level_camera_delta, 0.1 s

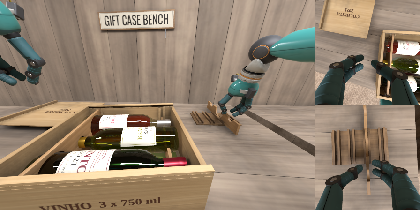R 304 181 405, 2 94 34, 100 0 -5, 21, tips 0 -19 145, 12 18 146, -12 19 146. L -311 24 250, -16 93 32, 98 13 12, 17, tips 0 17 145, 12 -16 147, -12 -17 147. Base. Head 5 21. Camera 255, 0 35 94, 100 0 0

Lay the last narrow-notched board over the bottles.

R501519507500500500503t500498500i500501500m500501500 L500500500500500500500t500500500i500501500m500500500 B500500500 E501500
